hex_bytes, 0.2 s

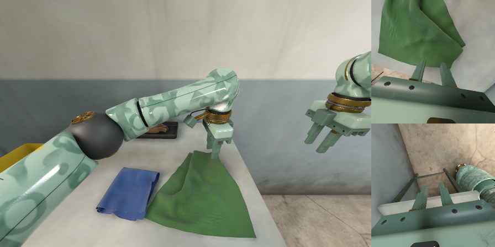R 394 251 286, 1 100 0, 4 0 -100, 29. L 88 292 304, 0 100 0, -17 0 99, 36. Base. Head 0 32. Camera 1243, 0 52 85, 100 0 0

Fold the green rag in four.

76178A80C7FC7FF701B4E84886E7FF800801833AB9800800800800800
